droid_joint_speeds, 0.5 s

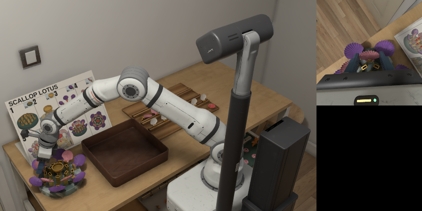R joints -42 49 79 10 31 -25, 578 502 105, 20 31 -93, 86 -52 1, 52. Torso joints 512. Base. Camera -575 844 1205, 62 -52 -59, -64 -77 0

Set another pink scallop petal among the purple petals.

[0.00, 0.04, 0.00, 0.01, -0.03, -0.01, 0.62, 0.000, 0.000, 0.000, 0.000]
